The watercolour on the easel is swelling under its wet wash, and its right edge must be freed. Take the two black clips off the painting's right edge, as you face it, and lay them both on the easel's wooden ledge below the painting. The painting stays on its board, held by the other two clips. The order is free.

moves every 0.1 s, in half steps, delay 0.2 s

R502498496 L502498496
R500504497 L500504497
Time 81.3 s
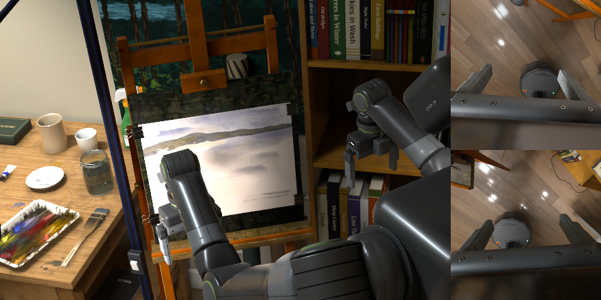C532 R559763619500600500588500547110e599734562 L455763564500600500588500547110e480734499

R502518499e495512504 L502518499e499512506
R503534497e497530505 L503534497e499530506
R503542497e495538504 L503544497e499538506
R500542497e495536504 L502542499e499536506
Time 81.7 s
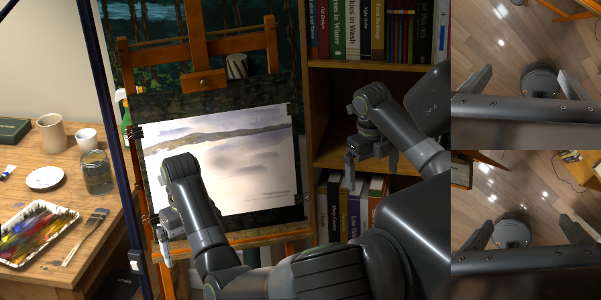C532 R559767619500600500588500547110e599735562 L455767564500600500588500547110e480735499

R500536497e495534504 L500536497e498534507
R500522497e495522507 L502520496e498522507
hold
hold
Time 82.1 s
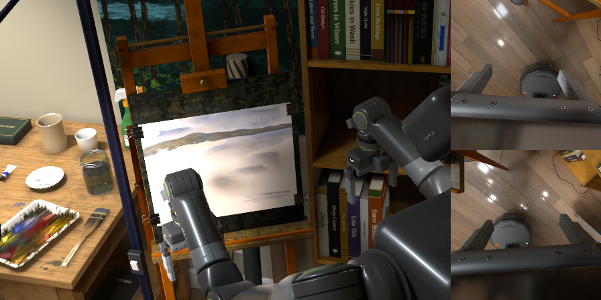C532 R559776619500600500588500547110e599746562 L455776564500600500588500547110e480746499

hold
hold
hold
R494498499502492506489
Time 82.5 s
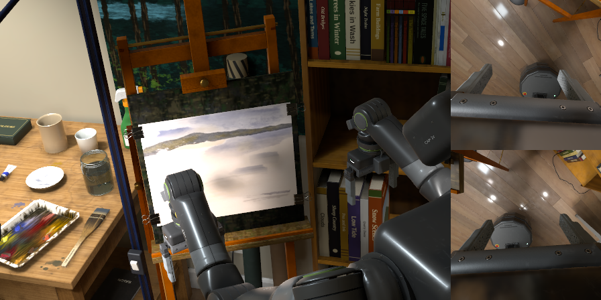C532 R559776619500600500588500547110e599746562 L455776564500600500588500547110e480746499

R487498503505484512477
R480498507508478516500
R475496508509474521466
R474496509509472521500
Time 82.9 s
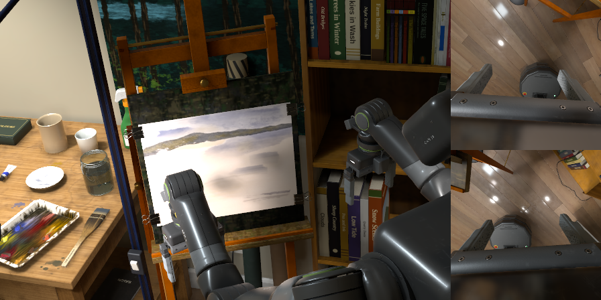C532 R557776620494600502584504554105e599747562 L455776564500600500588500547110e480746499

R474498509509472521482
R472498507508472522500
R472496507508472522488
R472494507509472521500
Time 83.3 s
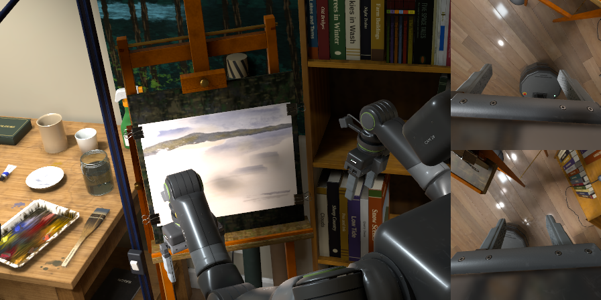C532 R550776622477597506569512571065e602748562 L455776564500600500588500547110e480746499

R472496507509472521489
R474496506511472522500
R474494506511472522500
R474494506509470521500
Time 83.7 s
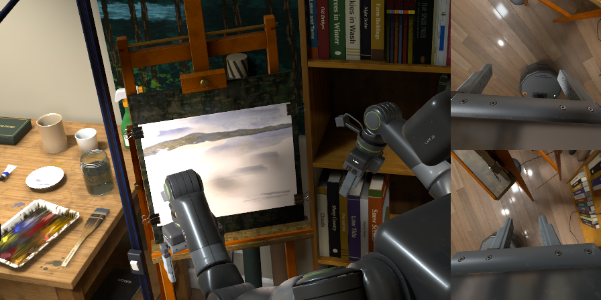C532 R543775624459591505547516587042e604748563 L455776564500600500588500547110e480746499

R472494507508470522500
R474494506508472522500
R475494505509472521500
R474494503509472521500
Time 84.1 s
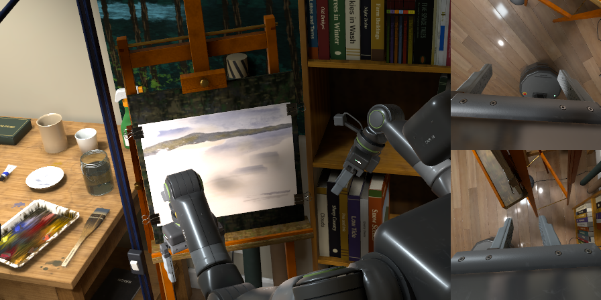C532 R537774626444583499523516596042e605745565 L455776564500600500588500547110e480746499

R474492503509472521500
R476494502509472521500
R476494502509474521500
R483494501507480518500
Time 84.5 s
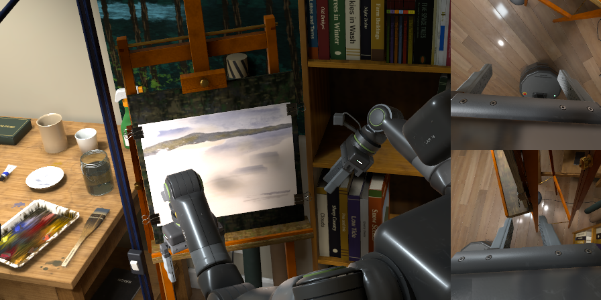C532 R532773628434574493502512599042e604742567 L455776564500600500588500547110e480746499

R489494499506486513500
R495496497502492506500
R499496496501498502500
hold
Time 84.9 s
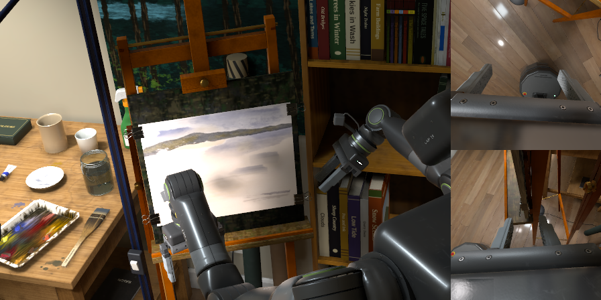C532 R528773629427566486487507599042e601736570 L455776564500600500588500547110e480746499

hold
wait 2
R502498493
R504496492
R502496493500498500500 L500498497
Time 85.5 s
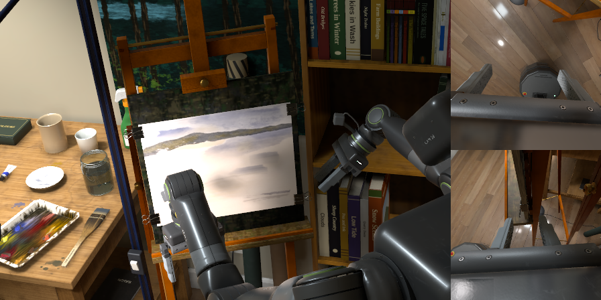C532 R528773629427566486487507599042e601737570 L455776564500600500588500547110e480746499

hold
R502496496500500500500
hold
R498502494
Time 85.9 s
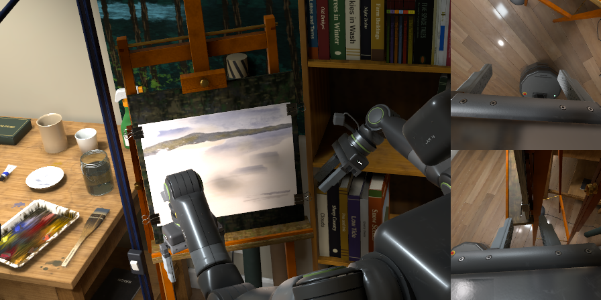C532 R528772628427566485486507599042e601737570 L455776564500600500588500547110e480746499

R488510492
R478516492
R474520491
R474518491
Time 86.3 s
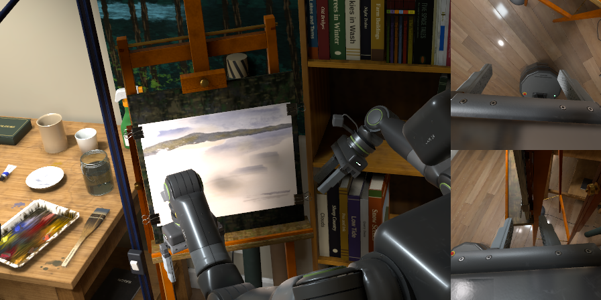C532 R527774628427567485487507599042e600737570 L455776564500600500588500547110e480746499

R477516491
R485512492
R495504494
R502498493
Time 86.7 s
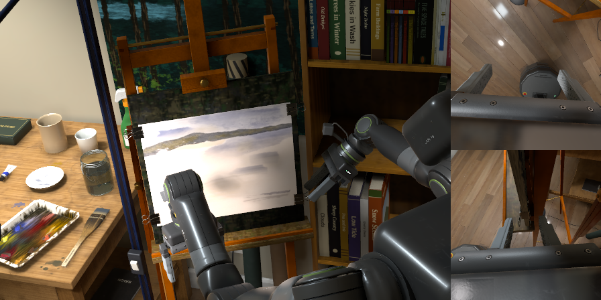C532 R520779627427567485486507599042e594733570 L455776564500600500588500547110e480746499

hold
R504496492500500500460
R504496492500500500460
R502496493500500500460
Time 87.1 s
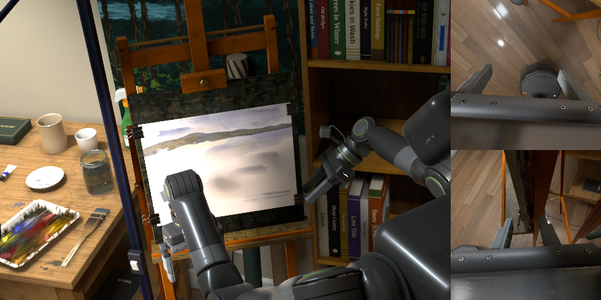C532 R520780627427567485487507599042e594732570 L455776564500600500588500547110e480746499

hold
hold
R504496492500500500467
hold
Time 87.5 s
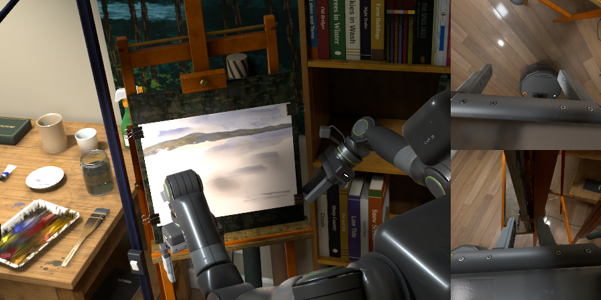C532 R520780627427567485486507599026e594732570 L455776564500600500588500547110e480746499

hold
R511496494
R526496497
R540496498
